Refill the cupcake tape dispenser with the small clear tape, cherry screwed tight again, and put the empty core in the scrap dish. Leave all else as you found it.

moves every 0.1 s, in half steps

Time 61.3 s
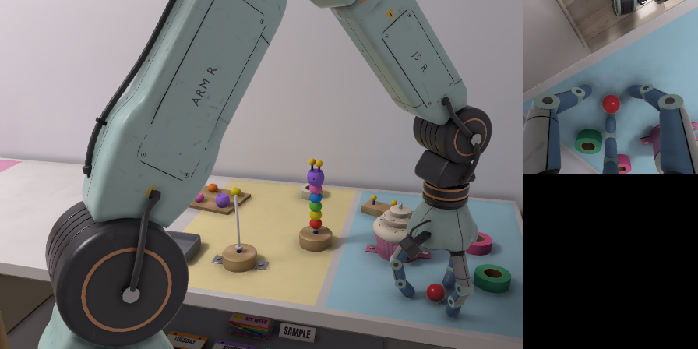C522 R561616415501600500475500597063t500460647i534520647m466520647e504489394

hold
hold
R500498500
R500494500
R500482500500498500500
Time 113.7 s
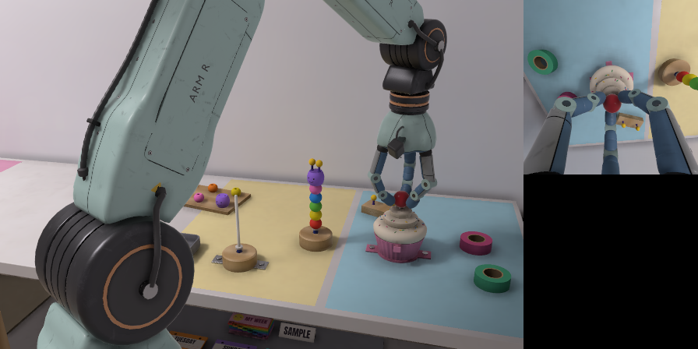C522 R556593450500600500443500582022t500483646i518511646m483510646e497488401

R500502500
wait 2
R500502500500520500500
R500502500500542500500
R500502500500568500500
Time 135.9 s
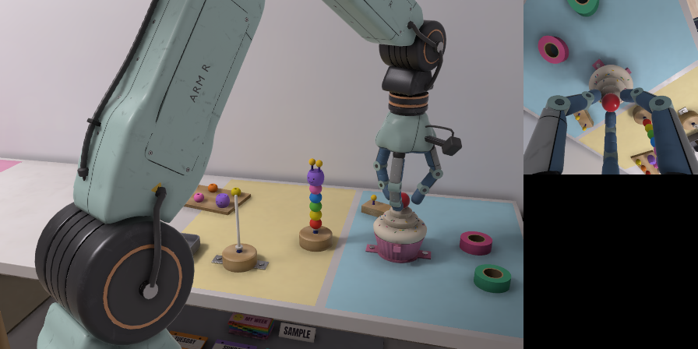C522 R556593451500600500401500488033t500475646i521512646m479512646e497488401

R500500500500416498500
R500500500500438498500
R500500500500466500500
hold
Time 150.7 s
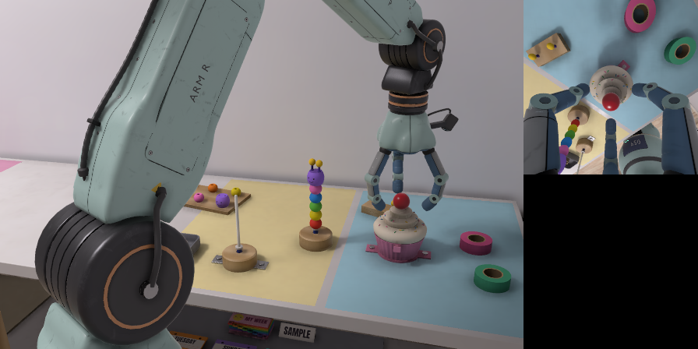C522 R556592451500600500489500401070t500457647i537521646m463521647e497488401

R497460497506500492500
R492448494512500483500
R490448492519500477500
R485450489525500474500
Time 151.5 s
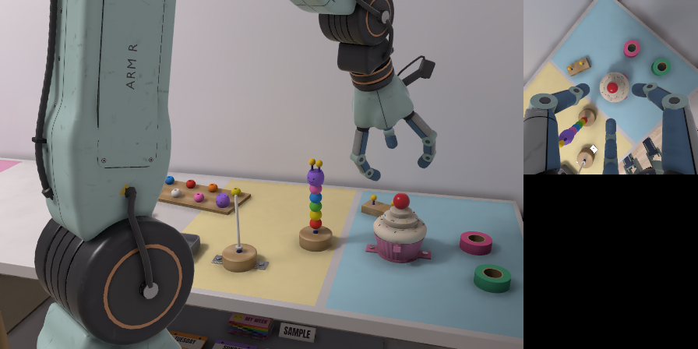C522 R551573446535589529495533406070t500457647i537521646m463521647e473475380

R476466475522500472500
R473466474522500472500
R473468474521500475500
R474474475518500479500
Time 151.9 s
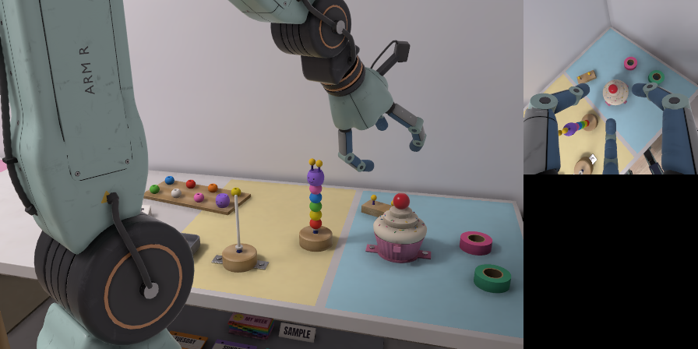C522 R546565441551575543503548412070t500457647i537521646m463521647e458473367

R479480480514498482500
R487486487509498487500
R492492492506500492500
R497498497
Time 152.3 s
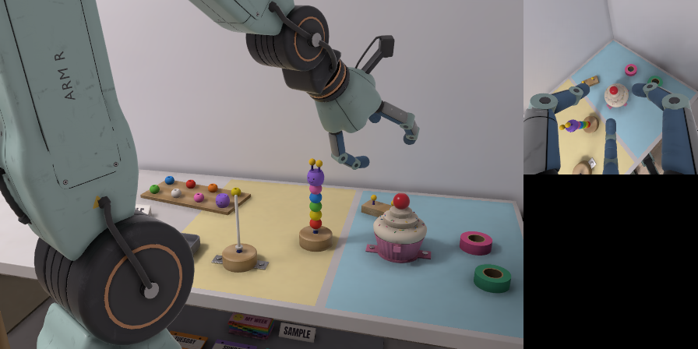C522 R543562439557567548508554416070t500457647i537521646m463521647e452473360

hold
R500500500
hold
hold
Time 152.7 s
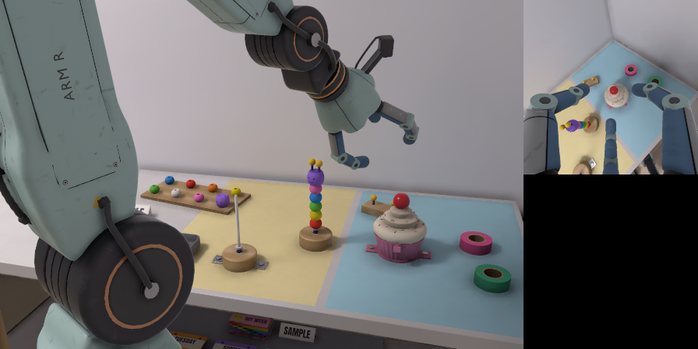C522 R543562439557567548508554416070t500457647i537521646m463521647e451473360

hold
hold
hold
hold
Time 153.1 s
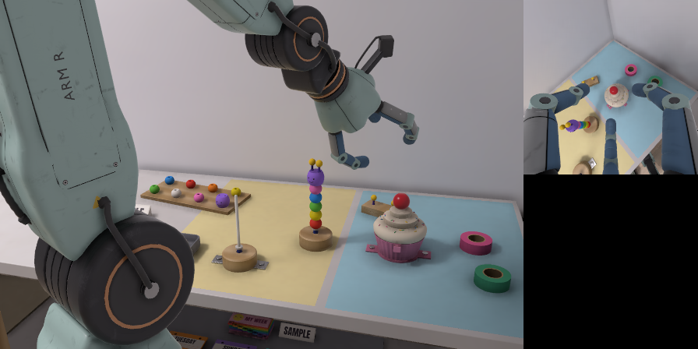C522 R543562439557567548508554416070t500457647i537521646m463521647e451473360

done
